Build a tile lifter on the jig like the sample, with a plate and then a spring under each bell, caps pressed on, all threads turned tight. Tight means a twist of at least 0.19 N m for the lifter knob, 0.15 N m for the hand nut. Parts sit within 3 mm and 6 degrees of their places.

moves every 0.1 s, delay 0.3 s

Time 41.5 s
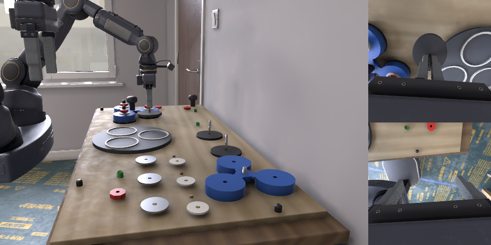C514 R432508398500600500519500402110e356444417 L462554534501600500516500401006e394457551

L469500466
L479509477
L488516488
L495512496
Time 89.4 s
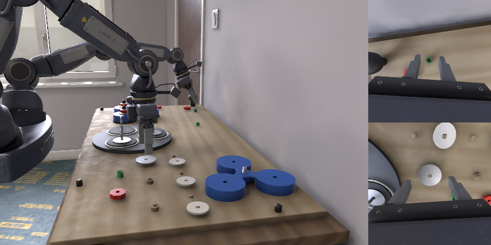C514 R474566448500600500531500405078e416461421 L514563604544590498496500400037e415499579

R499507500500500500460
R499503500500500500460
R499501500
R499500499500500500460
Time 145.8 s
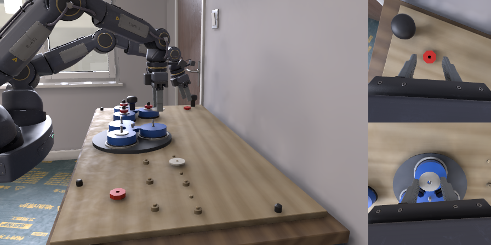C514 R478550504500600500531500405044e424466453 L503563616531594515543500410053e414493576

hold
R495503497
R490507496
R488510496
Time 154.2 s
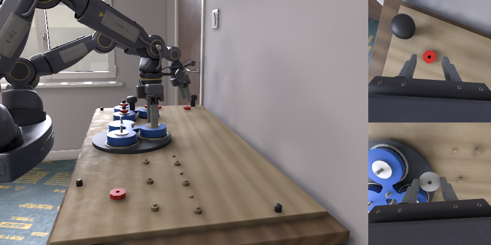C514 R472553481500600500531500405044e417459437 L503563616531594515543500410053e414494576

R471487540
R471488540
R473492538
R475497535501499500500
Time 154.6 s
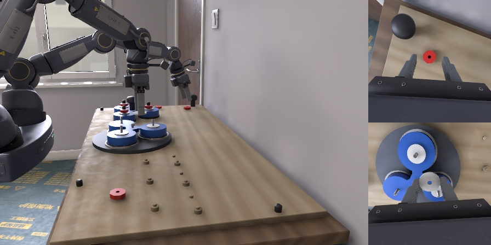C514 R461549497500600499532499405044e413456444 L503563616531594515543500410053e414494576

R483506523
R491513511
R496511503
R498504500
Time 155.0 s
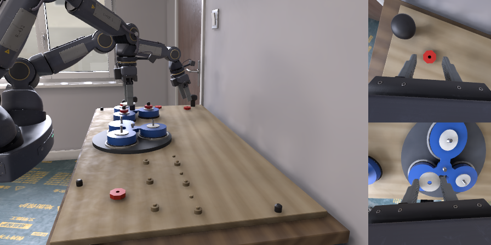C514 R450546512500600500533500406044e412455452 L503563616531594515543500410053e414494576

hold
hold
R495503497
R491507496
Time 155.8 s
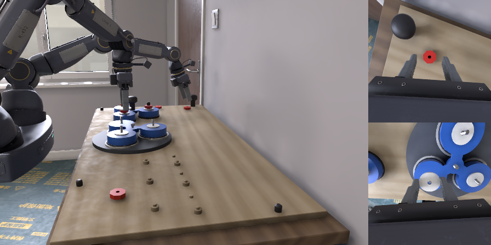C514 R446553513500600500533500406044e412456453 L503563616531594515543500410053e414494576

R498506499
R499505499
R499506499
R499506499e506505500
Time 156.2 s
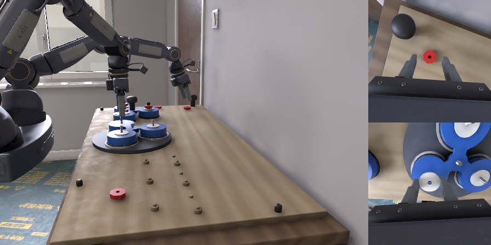C514 R444557513500600500533500406044e412456454 L503563616531594515543500410053e414494576

hold
hold
hold
R499507499
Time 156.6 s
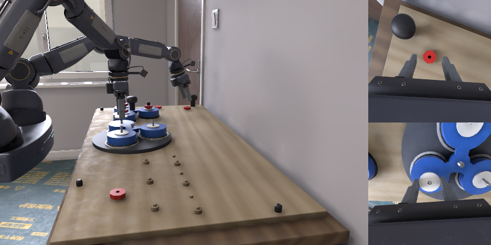C514 R444559513500600500533500406044e414457454 L503563616530594515543500410053e414494576

R500513499
R500512499
R499506499500500500515
hold
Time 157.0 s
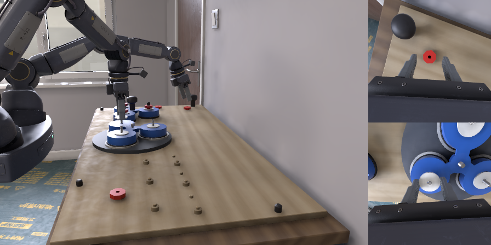C514 R444561513500600500533500406044e415458455 L503563616531594515543500410053e414494576

hold
hold
hold
hold
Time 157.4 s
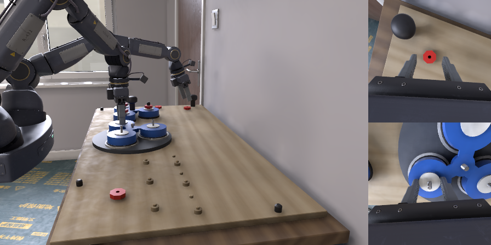C514 R444564513500600500533500406059e415459456 L503563616531594515543500410053e414494576

L499506499500496500500
L499513498500492500500
L499518498500492500500
L499518499500494499500
L499515499500496499500
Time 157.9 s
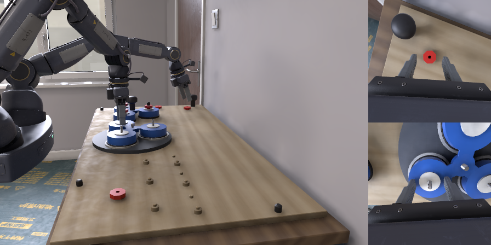C514 R444564513500600500533500406059e415459456 L503565616530594516547500412053e415495575

L499511499500499500460
L499506499500500500460
L499503499500500500460
L499501498500500500460
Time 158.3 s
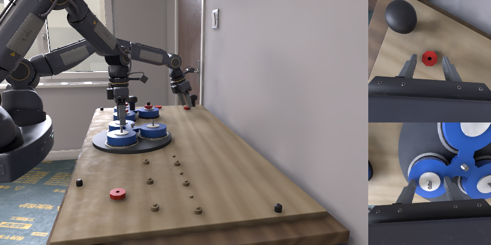C514 R444564513500600500533500406059e415459456 L504573616529594518554500416053e417498575

L499500499500500500467
hold
hold
hold
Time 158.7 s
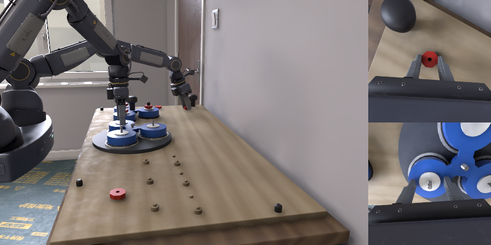C514 R444564513500600500533500406059e415459456 L504574616529594518554500416033e417498575

hold
R500489498 L498490496
R500478495500499500495 L497480490
R502471484500497500500 L493475477
R504473471500495500500 L489479463501499500500
R506483457500492500500 L488482453
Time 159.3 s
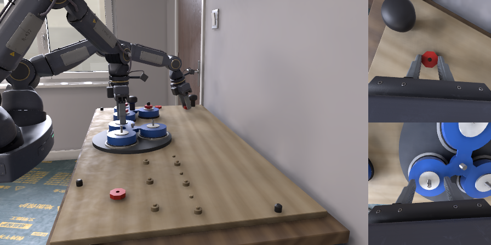C514 R444559512500600500533500406059e414457454 L503570614529594518554499416033e416495574

R508495448500490500500 L487485449500499500500
R509502445500489500500 L486487448500498500500
R509503446500490500500 L486487449
R509502446500490500500 L486487449500499501500
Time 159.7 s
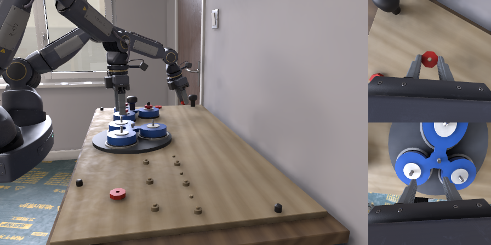C514 R447552495500600500544500410054e409453440 L499563596529594519555500416033e411479564

R508502447499490500500 L486488450499499501500
R509503447499489500500 L486488449499499500500
R509503446500489500500 L486487448500498500500
R509502446500490500500 L486487449
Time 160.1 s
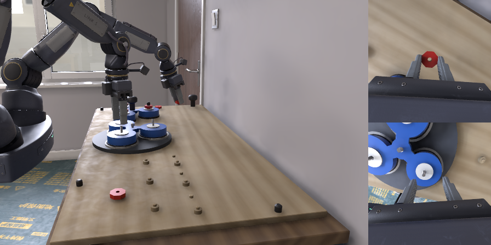C514 R451553472500600500557500418054e404451427 L493558574528594519556500417033e406468552

R509502445499489500500 L486488448500499500500
R509502447499489500500 L486488450500499500500
R509502447500489500500 L487488450
R509502446500490499500 L486487449500499500500
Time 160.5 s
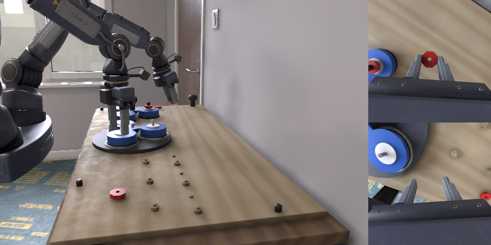C514 R456555449500600500569500428054e399451417 L488553551528594520558500419033e401462540

R508502446500490499500 L486487449500498500500
R508502448499489500500 L486488451
R509503447499489500500 L486489449499499501500
R509505450500490500500 L487492452499499501500
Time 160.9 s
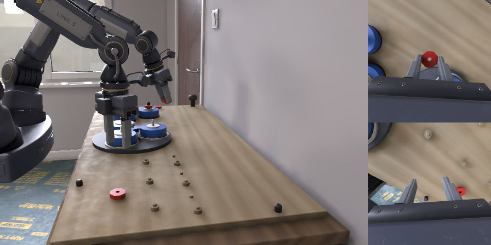C514 R460556426500600501580500439054e397452411 L482547530528594521560500420033e396458528

R507508455500491500500 L488496456500499500500
R504514470499493500500 L491506470
R502517485 L495514484
R501511496499499499500 L498511496499500500500
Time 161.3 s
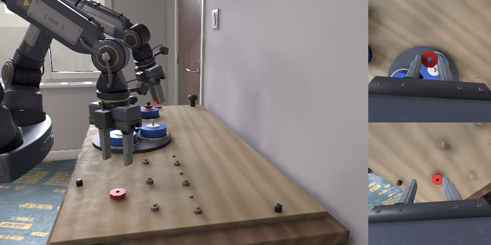C514 R464559403499600501588501452054e399456406 L477544508527594521561500421033e392458518

R500503499 L498504500
L498499501
R498499501500500500500
hold
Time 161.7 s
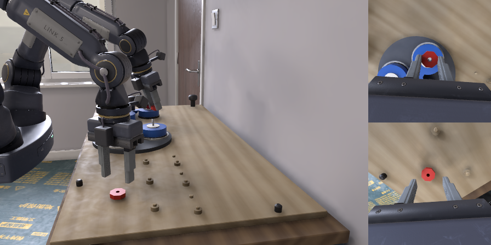C514 R465564399500600500589500455054e402458404 L476548504527594521561500421033e393460515

hold
R499499502 L499500502
L499500503
R499499502
hold
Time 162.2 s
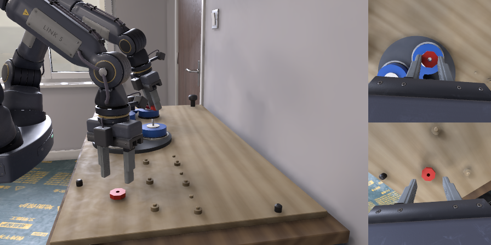C514 R465564400500600500589500455054e401458404 L476548504527594521561500421033e393460515

hold
hold
L497502499
L495505498
L494508497
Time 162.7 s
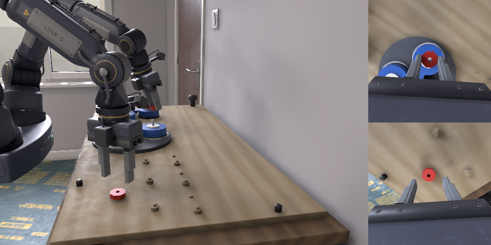C514 R465564400500600500589500455054e402458404 L476548504527594521561500421033e393460515

L494508497
L495508498
L496508500
L497507500
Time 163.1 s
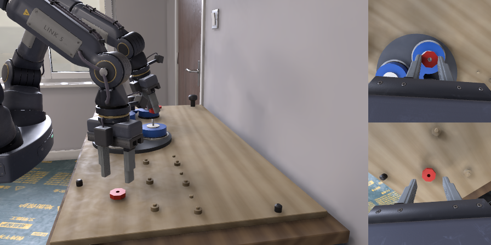C514 R465564400500600500589500455054e402458404 L474552503527594521561500421033e392460514

L498506500
L499504500
L499503501
L499505501
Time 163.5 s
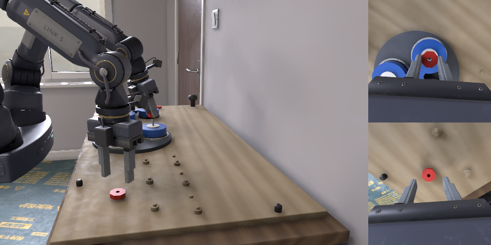C514 R465564400500600500589500455054e402458404 L473555503527594521561500421033e393461513

L498506501
L499504501
hold
hold
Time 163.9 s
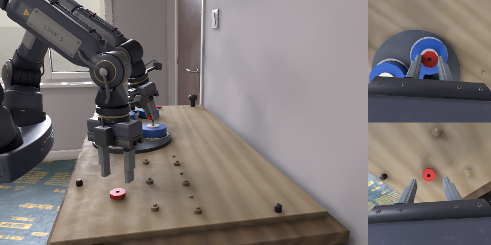C514 R465564400500600500589500455054e402458404 L473557503527594521561500421033e394461512

hold
L498501501
L498504501
L499505500
L499505501500500500511
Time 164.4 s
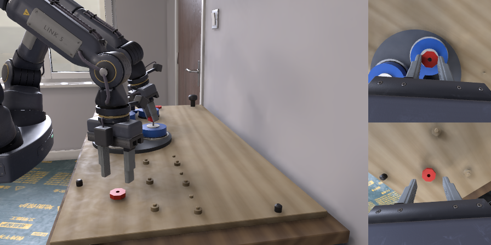C514 R465564400500600500589500455054e402458404 L473558503527594521561500421033e394462512

L499503501
hold
hold
hold
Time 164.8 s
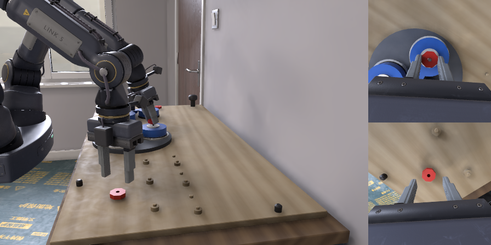C514 R465564400500600500589500455054e402458404 L473560503527594521561500421033e395463511

hold
hold
L499500501496500505500
L499501501492500510500
L499501501490500512500
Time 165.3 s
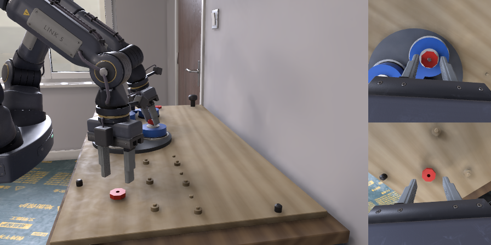C514 R465564400500600500589500455054e402458404 L473560503527594521561500421044e395463511

L499500500490500512500
L499500500491500512500
L499501501491496511500
L499500501493478507500
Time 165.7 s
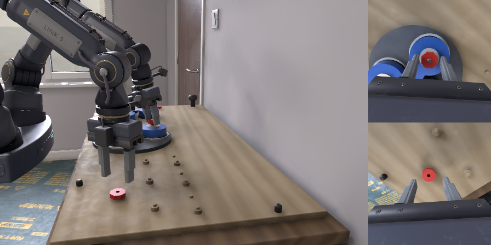C514 R465564400500600500589500455054e402458404 L473561503511599508561500421044e402465520

L498500501497459502500
L498499500500449500500
L499499500500447500500
L500499501500448500500
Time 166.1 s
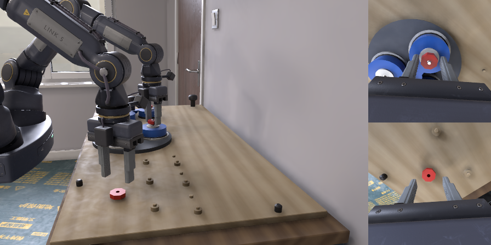C514 R465564400500600500589500455054e401458404 L474561503500600500577500436044e405468523

L499500501500448500500
L498500501500448500500
L498499501500447500500
L499499501501448500500
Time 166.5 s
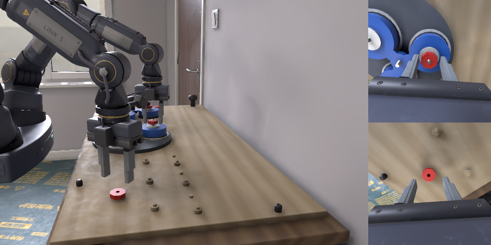C514 R465564400500600500589500455054e401458404 L473561503500600500598500518044e404469516

L499499501501448500500
L499499501500447500500
L499500501500450500500e496509478
L499500501500469499500
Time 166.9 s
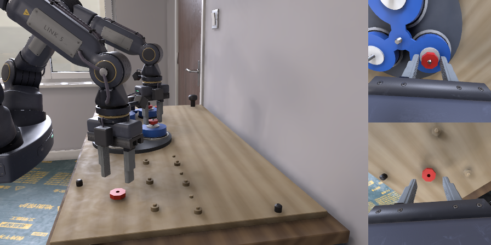C514 R465564400500600500589500455054e402458404 L473561503499600500565500576044e402471509

L499499500500489499500
hold
L499499501500500500460
L499499501500500500460
